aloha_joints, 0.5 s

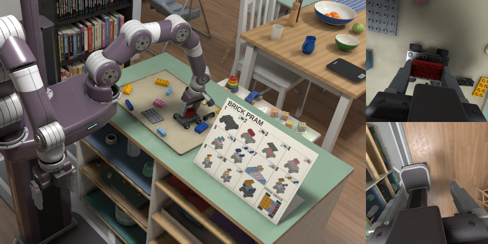R joints 1 5 16 124 -2 35 0, 349 -219 267, 0 0 -100, 0 -100 0, 94. L joints 76 50 29 77 -25 30 119, 115 591 63, -21 2 -98, 12 99 0, 62. Torso joints 776. Base. Camera 1178 -671 1283, -51 60 -61, 70 71 11
[1.331, 0.872, 0.499, 1.340, -0.430, 0.518, 2.070, 0.66, 0.025, 0.091, 0.281, 2.159, -0.029, 0.607, -0.002, 1.00, 0.776, 0.000, 0.000, 0.000]

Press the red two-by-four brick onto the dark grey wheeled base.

[1.326, 0.880, 0.497, 1.330, -0.432, 0.529, 2.082, 0.56, 0.025, 0.091, 0.281, 2.159, -0.029, 0.607, -0.001, 1.00, 0.776, 0.000, 0.000, 0.000]
